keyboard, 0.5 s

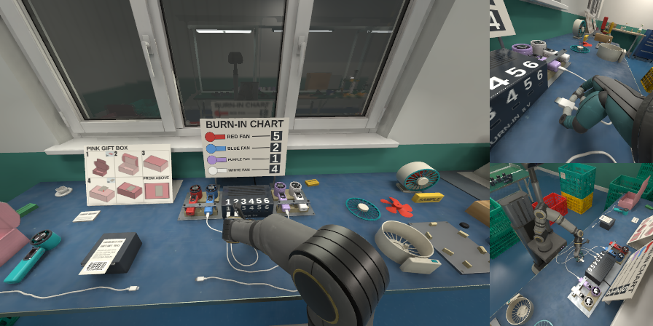R 68 562 423, -3 82 57, 100 0 5, 6, tips 15 26 90, 15 49 91, 6 39 52. Base. Camera 618, 0 53 85, 100 0 0

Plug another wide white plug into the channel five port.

> a1 f13 w43 l2 x6 thumb 0 3 -2 index 1 -2 -1 middle 0 -1 1
